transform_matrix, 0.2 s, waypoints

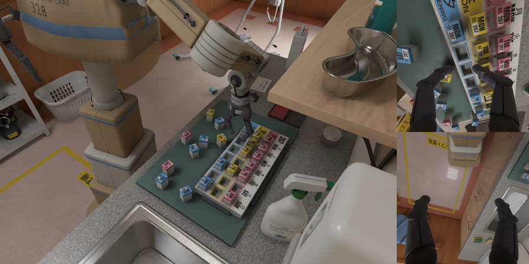R 283 -12 1274, 0 0 -100, 0 100 0, 126, tips 0 -74 146, 0 74 147. L 15 570 995, 3 7 -100, 47 88 8, 38, tips 0 27 146, 0 -27 146. Base. Camera 671 660 1640, -67 -25 -70, -35 94 1
right matrix: -1.000 0.000 -0.002 0.283 0.000 1.000 -0.003 -0.012 0.002 -0.003 -1.000 1.274; gripper: 0.126; thumb: 0.000 -0.074 0.146; index: 0.000 0.074 0.147
left matrix: -0.883 0.469 0.028 0.015 0.470 0.880 0.072 0.570 0.009 0.077 -0.997 0.995; gripper: 0.038; thumb: 0.000 0.027 0.146; index: 0.000 -0.027 0.146
base: 0.000 0.000 0.000

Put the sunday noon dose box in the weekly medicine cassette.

right matrix: -1.000 0.000 -0.001 0.284 0.000 1.000 -0.003 -0.013 0.001 -0.003 -1.000 1.274
left matrix: -0.766 0.643 0.005 0.022 0.643 0.765 0.014 0.527 0.005 0.014 -1.000 0.993; thumb: 0.000 0.028 0.146; index: 0.000 -0.028 0.146
